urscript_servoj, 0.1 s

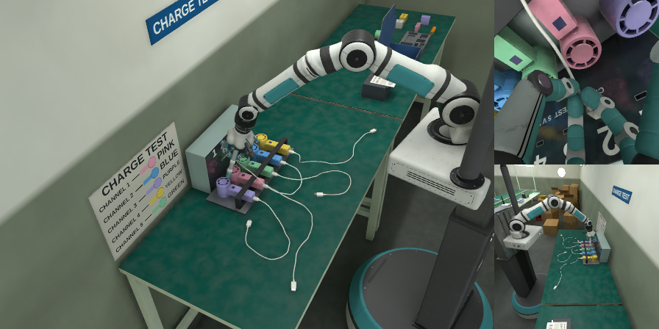R joints -29 56 72 -10 34 25, 710 339 129, 31 6 -95, 93 19 31, 6, tips 0 -9 144, 110 -35 132, 8 9 145, -8 9 145, -111 -36 131. Torso joints 759. Base. Camera -248 1256 1218, 53 -54 -65, -75 -65 -7
servoj([-0.5125, 0.9770, 1.2646, -0.1702, 0.6017, 0.4422])
rq_move(245)
set_thumb([0.000, -0.009, 0.144])
set_index([0.110, -0.035, 0.132])
set_middle([0.008, 0.009, 0.145])
set_ring([-0.008, 0.009, 0.145])
set_little([-0.111, -0.036, 0.131])
set_torso([0.759])
set_base([0.000, 0.000, 0.0000])

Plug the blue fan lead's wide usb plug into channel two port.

servoj([-0.5119, 0.9806, 1.2549, -0.1686, 0.6075, 0.4396])
rq_move(244)
set_thumb([0.000, -0.008, 0.144])
set_index([0.113, -0.036, 0.129])
set_middle([0.006, 0.009, 0.145])
set_ring([-0.005, 0.006, 0.145])
set_little([-0.112, -0.036, 0.130])
set_base([0.000, 0.000, 0.0001])
